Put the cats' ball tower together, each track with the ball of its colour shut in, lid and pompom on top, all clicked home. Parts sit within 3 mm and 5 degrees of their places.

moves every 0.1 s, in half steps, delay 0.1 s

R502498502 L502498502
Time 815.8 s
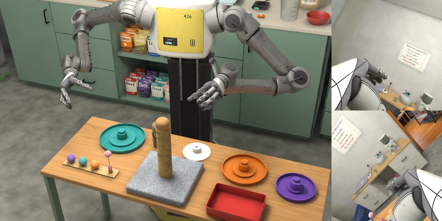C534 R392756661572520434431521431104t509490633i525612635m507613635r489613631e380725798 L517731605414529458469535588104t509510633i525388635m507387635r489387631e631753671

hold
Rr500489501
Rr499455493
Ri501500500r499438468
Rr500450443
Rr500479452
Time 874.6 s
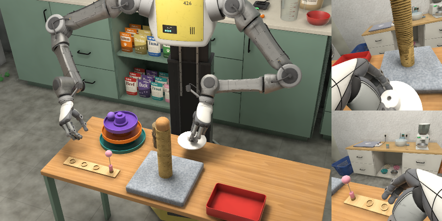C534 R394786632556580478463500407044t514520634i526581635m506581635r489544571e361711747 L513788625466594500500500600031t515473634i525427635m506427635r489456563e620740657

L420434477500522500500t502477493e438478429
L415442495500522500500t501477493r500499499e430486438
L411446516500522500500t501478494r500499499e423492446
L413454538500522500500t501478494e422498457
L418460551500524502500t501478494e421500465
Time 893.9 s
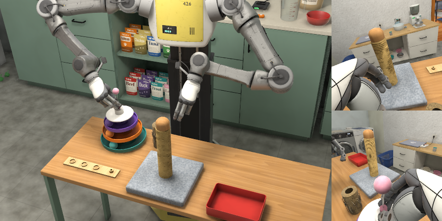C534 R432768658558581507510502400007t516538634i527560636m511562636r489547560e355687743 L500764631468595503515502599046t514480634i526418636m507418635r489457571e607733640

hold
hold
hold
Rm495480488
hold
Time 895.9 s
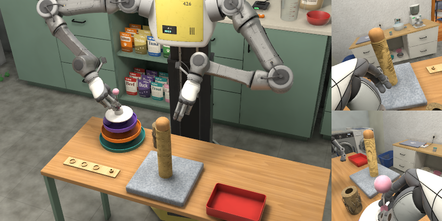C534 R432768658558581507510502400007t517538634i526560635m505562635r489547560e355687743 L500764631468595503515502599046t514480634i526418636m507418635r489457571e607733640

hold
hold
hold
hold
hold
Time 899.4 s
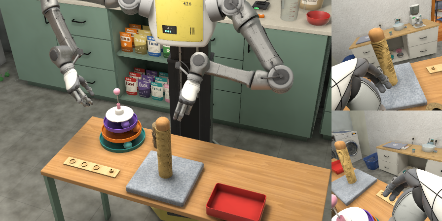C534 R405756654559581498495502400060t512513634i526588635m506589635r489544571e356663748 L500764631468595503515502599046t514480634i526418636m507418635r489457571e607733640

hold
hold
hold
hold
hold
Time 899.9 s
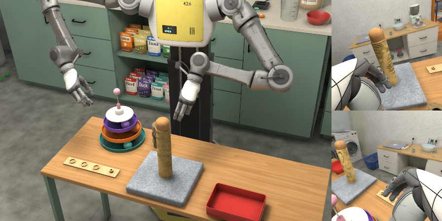C534 R405756654559581498495502400060t512513634i526588635m506589635r489544571e356663748 L500764631468595503515502599046t514480634i526418636m507418635r489457571e607733640

done
